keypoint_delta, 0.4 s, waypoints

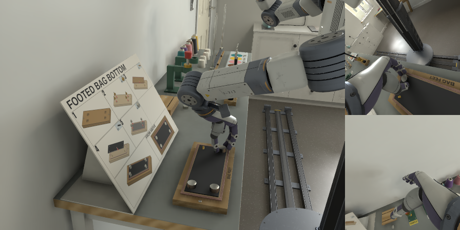R 118 56 1393, -53 57 -62, -71 11 70, 96, tips 15 -12 123, 21 106 124, 4 106 125, -13 107 122, -28 104 102. L 154 472 778, 0 100 0, -84 0 -54, 25, tips 14 -27 125, 24 -67 125, 6 -67 126, -10 -42 60, -22 -41 54. Base. Camera 515, 1 43 90, 100 -2 0

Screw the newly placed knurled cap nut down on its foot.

R500500500500500500500500500 L501500499535501475464501526t500501500i500500500m500500500r500500504l501501505 B500500500
